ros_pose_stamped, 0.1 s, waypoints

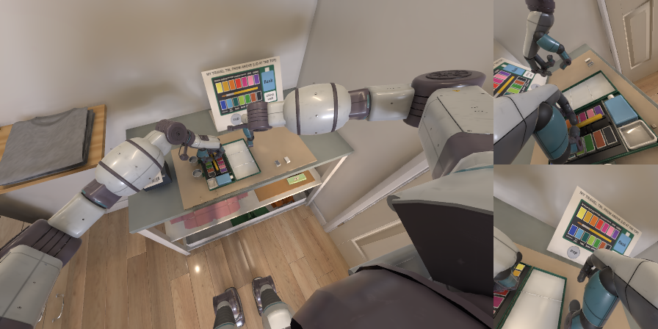R 633 -201 111, 0 -1 -100, 98 -18 0, 26, tips 24 26 133, 25 90 135, 9 55 92. L 611 -22 47, 0 0 -100, -22 98 0, 0, tips 24 -45 133, 27 -68 136, 9 -55 79. Camera 100 -22 733, 53 -17 -83, -31 -95 0
right_pose: {position: {x: 0.6332, y: -0.2008, z: 0.1110}, orientation: {x: 0.767, y: 0.641, z: -0.004, w: 0.002}}
right_gripper: {position: 0.0259}
right_thumb: {thumb_x: 0.0240, thumb_y: 0.0260, thumb_z: 0.1331}
right_index: {index_x: 0.0247, index_y: 0.0900, index_z: 0.1351}
right_middle: {middle_x: 0.0089, middle_y: 0.0545, middle_z: 0.0924}
left_pose: {position: {x: 0.6115, y: -0.0218, z: 0.0474}, orientation: {x: 0.111, y: -0.994, z: -0.002, w: 0.001}}
left_gripper: {position: 0.0000}
left_thumb: {thumb_x: 0.0244, thumb_y: -0.0449, thumb_z: 0.1330}
left_index: {index_x: 0.0275, index_y: -0.0683, index_z: 0.1361}
left_middle: {middle_x: 0.0087, middle_y: -0.0547, middle_z: 0.0789}

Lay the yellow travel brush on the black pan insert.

right_pose: {position: {x: 0.6325, y: -0.2003, z: 0.1110}, orientation: {x: 0.763, y: 0.646, z: 0.000, w: -0.001}}
right_gripper: {position: 0.0260}
right_thumb: {thumb_x: 0.0247, thumb_y: 0.0261, thumb_z: 0.1331}
right_index: {index_x: 0.0243, index_y: 0.0900, index_z: 0.1351}
right_middle: {middle_x: 0.0089, middle_y: 0.0545, middle_z: 0.0925}
left_pose: {position: {x: 0.6134, y: -0.0225, z: 0.0384}, orientation: {x: 0.094, y: -0.996, z: 0.002, w: 0.003}}
left_thumb: {thumb_x: 0.0252, thumb_y: -0.0489, thumb_z: 0.1318}
left_index: {index_x: 0.0284, index_y: -0.0633, index_z: 0.1331}
left_middle: {middle_x: 0.0087, middle_y: -0.0539, middle_z: 0.0792}
